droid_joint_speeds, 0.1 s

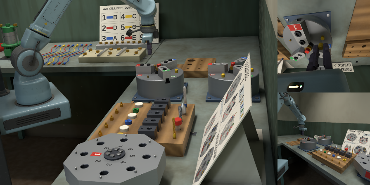R joints -3 35 -15 94 -6 61 0, 593 -63 172, 0 0 -100, 54 84 0, 13. Torso joints 514. Base. Camera -165 -1643 622, 37 86 -35, 90 -43 -9

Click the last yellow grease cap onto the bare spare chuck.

[0.29, -0.09, -0.23, 0.37, 0.29, -0.27, -0.33, 1.00, 0.001, 0.000, 0.000, 0.00]
